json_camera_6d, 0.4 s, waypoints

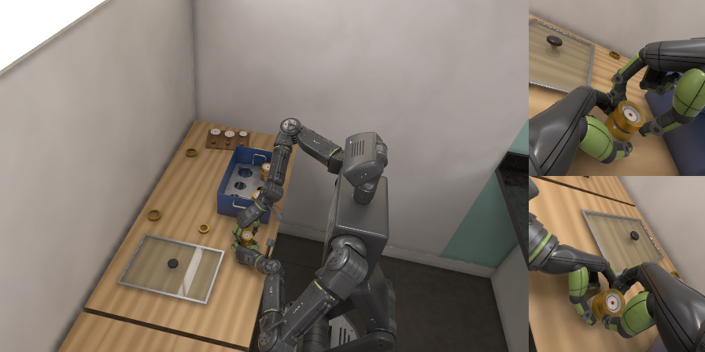R -70 238 1612, -8 73 68, -90 24 -36, 39, tips 16 19 124, 23 74 125, 6 73 125, -10 43 56, -22 42 51. L -76 270 1641, -4 -29 96, 100 6 6, 44, tips 15 -15 124, 24 -73 126, 6 -74 126, -10 -42 56, -22 -41 51. Base. Camera 1348, 9 -73 -68
{"right": {"position": [-0.070, 0.238, 1.612], "rotation": [0.428, 0.641, -0.638, -0.900, 0.240, -0.363], "gripper": 0.039, "thumb": [0.016, 0.019, 0.124], "index": [0.023, 0.074, 0.125], "middle": [0.006, 0.073, 0.125], "ring": [-0.010, 0.043, 0.056], "little": [-0.022, 0.042, 0.051]}, "left": {"position": [-0.076, 0.270, 1.641], "rotation": [0.075, -0.956, -0.285, 0.996, 0.060, 0.060], "gripper": 0.044, "thumb": [0.015, -0.015, 0.124], "index": [0.024, -0.073, 0.126], "middle": [0.006, -0.074, 0.126], "ring": [-0.010, -0.042, 0.056], "little": [-0.022, -0.041, 0.051]}, "base": [0.000, 0.000, 0.000]}

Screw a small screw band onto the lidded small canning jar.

{"right": {"position": [-0.071, 0.240, 1.613], "rotation": [-0.414, 0.591, -0.692, -0.906, -0.343, 0.249], "gripper": 0.025, "thumb": [0.017, 0.050, 0.115], "index": [0.022, 0.058, 0.121], "middle": [0.006, 0.060, 0.121], "ring": [-0.011, 0.043, 0.055], "little": [-0.021, 0.041, 0.052]}, "left": {"position": [-0.076, 0.271, 1.641], "rotation": [0.070, -0.956, -0.284, 0.996, 0.054, 0.065], "gripper": 0.030, "thumb": [0.017, -0.045, 0.117], "index": [0.022, -0.058, 0.122], "middle": [0.006, -0.058, 0.121], "ring": [-0.010, -0.042, 0.056], "little": [-0.021, -0.041, 0.051]}, "base": [0.000, 0.000, 0.000]}
